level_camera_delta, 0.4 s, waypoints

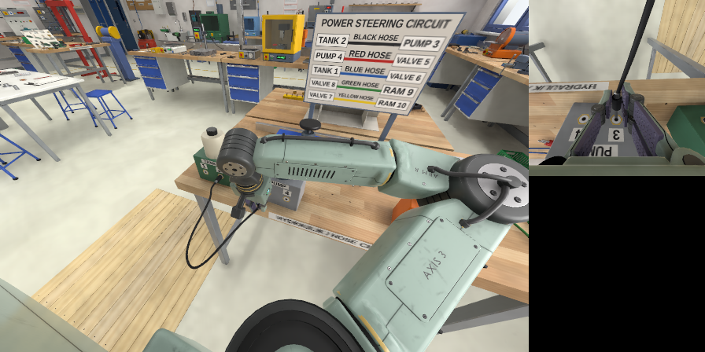R -16 420 329, 12 96 27, -92 0 40, 14. Base. Head 22 42. Camera 472, 0 67 74, 100 0 0

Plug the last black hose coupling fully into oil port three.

R505500510500500499486 B500500500
